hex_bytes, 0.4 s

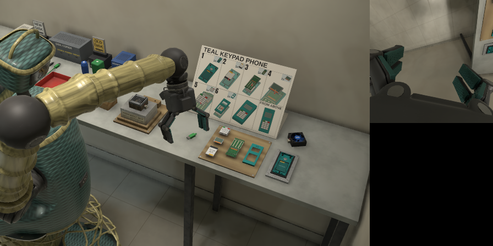R 15 870 951, 18 92 -35, 89 0 46, 112. Base. Camera 1192, 1 65 76, 100 -1 0

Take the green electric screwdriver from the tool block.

8008008008008008000007F5800A44
